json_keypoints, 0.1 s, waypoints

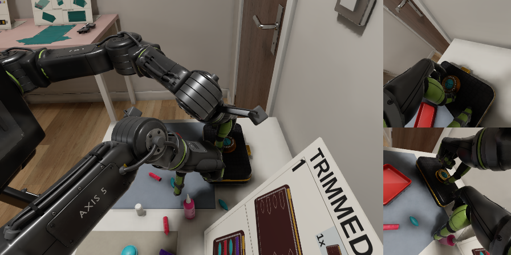R 560 20 48, 2 1 -100, 77 63 3, 73, tips 15 -12 123, 15 108 123, 6 43 75, -10 40 66, -21 39 60. L 611 133 59, 1 0 -100, -34 -94 0, 29, tips 15 -16 124, 15 -77 125, 7 -44 64, -10 -41 57, -22 -41 52. Base. Camera 604 -295 475, -13 74 -66, 99 13 -5
{"right": {"points": [556.7, 18.2, 168.3, 523.7, -9.7, 47.1, 595.6, 49.0, 49.6], "thumb": [15.1, -12.3, 123.0], "index": [15.3, 107.6, 122.8], "middle": [6.0, 43.3, 74.6], "ring": [-10.0, 40.2, 66.1], "little": [-21.2, 38.6, 60.2]}, "left": {"points": [610.4, 132.6, 178.5, 603.1, 109.6, 58.5, 619.7, 155.6, 58.6], "thumb": [15.1, -16.5, 124.1], "index": [14.6, -77.0, 125.4], "middle": [6.5, -43.7, 63.8], "ring": [-9.7, -40.8, 57.0], "little": [-21.5, -40.8, 51.8]}, "base": [0.0, 0.0, 0.000]}

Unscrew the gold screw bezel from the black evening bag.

{"right": {"points": [557.2, 20.6, 162.3, 522.3, -8.9, 42.1, 594.4, 48.8, 42.5], "thumb": [14.9, -12.0, 123.1], "index": [16.3, 110.2, 120.7], "middle": [6.0, 43.3, 74.5], "ring": [-10.2, 39.4, 66.6], "little": [-20.9, 38.6, 60.1]}, "left": {"points": [610.9, 132.2, 177.1, 602.5, 108.1, 57.1, 619.8, 155.6, 57.0], "thumb": [15.1, -14.0, 124.1], "index": [14.5, -78.4, 125.4], "middle": [6.5, -43.8, 64.8], "ring": [-9.5, -40.9, 57.2], "little": [-21.4, -40.8, 52.8]}, "base": [0.2, -0.5, -0.001]}
